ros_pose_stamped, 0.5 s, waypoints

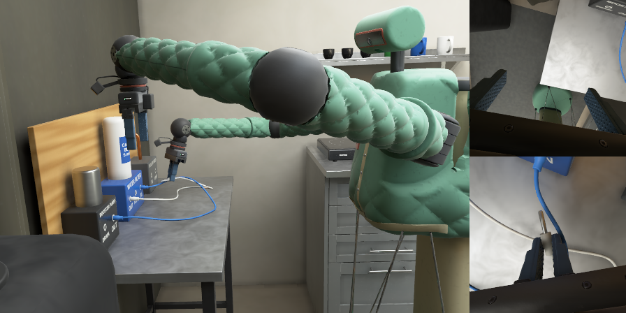R 829 -389 98, 24 16 -96, 56 -83 0, 13. L 785 243 362, 0 0 -100, 0 -100 0, 110. Base. Camera 521 1230 523, 2 -98 -21, -100 -2 -4
right_pose: {position: {x: 0.8294, y: -0.3889, z: 0.0975}, orientation: {x: -0.946, y: -0.289, z: -0.140, w: 0.042}}
right_gripper: {position: 0.0134}
left_pose: {position: {x: 0.7846, y: 0.2434, z: 0.3619}, orientation: {x: -1.000, y: 0.000, z: 0.001, w: 0.001}}
left_gripper: {position: 0.1100}
base: {forward: 0.0000, left: 0.0000, turn_left: 0.000}

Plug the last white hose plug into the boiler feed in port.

right_pose: {position: {x: 0.8496, y: -0.5143, z: 0.0982}, orientation: {x: -0.989, y: -0.039, z: -0.141, w: 0.004}}
right_gripper: {position: 0.0000}
left_pose: {position: {x: 0.7841, y: 0.2429, z: 0.3623}, orientation: {x: -1.000, y: 0.000, z: 0.001, w: 0.001}}
base: {forward: -0.0001, left: 0.0000, turn_left: 0.000}
